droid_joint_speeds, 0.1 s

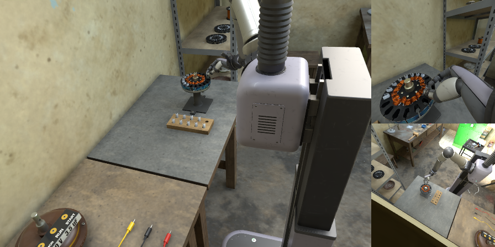R joints 149 44 -61 118 -54 63 81, 339 -498 968, 75 30 -60, 39 -92 2, 4, tips 14 29 104, 13 52 105, 6 38 53, -8 36 47. Torso joints 817. Base. Camera 27 625 1586, 30 -73 -61, -95 -30 -11

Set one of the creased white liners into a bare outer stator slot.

[0.06, 0.04, -0.06, -0.04, -0.23, 0.24, -0.01, 0.91, 0.000, 0.000, 0.000, 0.000, 0.000, 0.000, 0.000, -0.005, 0.018, 0.000, -0.005, 0.022, 0.000, 0.000, 0.000, 0.00]
